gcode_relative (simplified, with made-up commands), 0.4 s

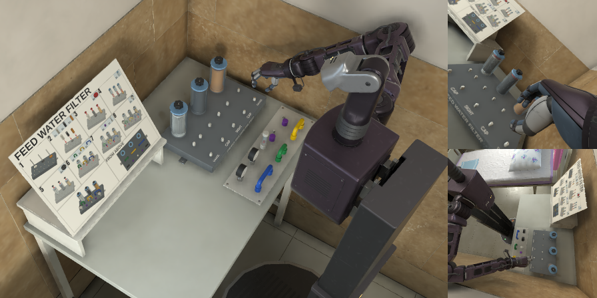R 478 -300 186, 24 10 -97, 88 40 26, 32, tips 12 17 104, 20 61 105, 5 62 105, -9 33 56, -18 33 50. Base. Camera -186 753 1475, 36 -48 -80, -74 -67 7

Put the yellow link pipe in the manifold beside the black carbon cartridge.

G91 G1 X-0.4 Y0.0 Z0.2 A0.0 B0.0 C0.0 S32.0
M100 (base) 0.3 14.9 -10.4
